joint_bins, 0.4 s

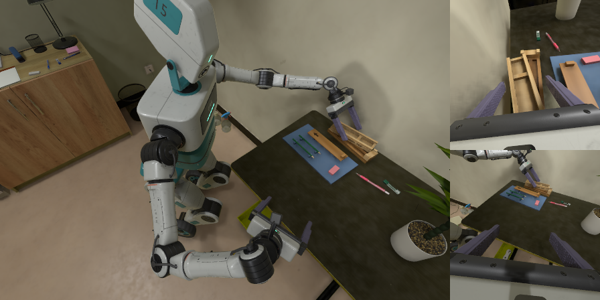R joints 29 55 6 100 -75 92 -43, 475 -294 179, 32 76 -57, 92 -39 0, 128. L joints 67 26 -40 41 -101 58 -44, 770 236 52, 59 -49 -65, -64 -77 0, 103. Torso joints 217. Base. Camera 358 -596 855, -16 59 -79, 97 23 -2

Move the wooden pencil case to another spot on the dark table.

128 128 128 128 128 128 128 255 126 123 130 115 136 128 107 157 128 128 128 128
